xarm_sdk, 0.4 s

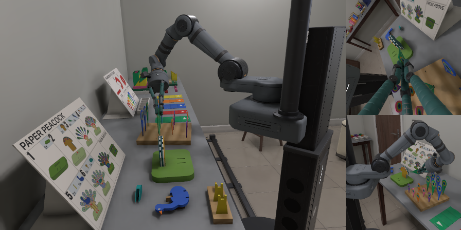R 439 255 163, -54 54 -64, 71 70 -1, 8. Base. Camera -267 940 476, 64 -70 -32, -75 -66 -4
arm.set_servo_cartesian([438.8, 254.5, 163.0, -179.5, -50.0, 134.2])
arm.set_gripper_position(51)
base.move(0.0, 0.0, 0.0)

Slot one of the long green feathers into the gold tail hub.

arm.set_servo_cartesian([430.5, 261.6, 158.4, -179.5, -50.0, 134.2])
arm.set_gripper_position(35)
base.move(0.1, -0.1, 0.0)
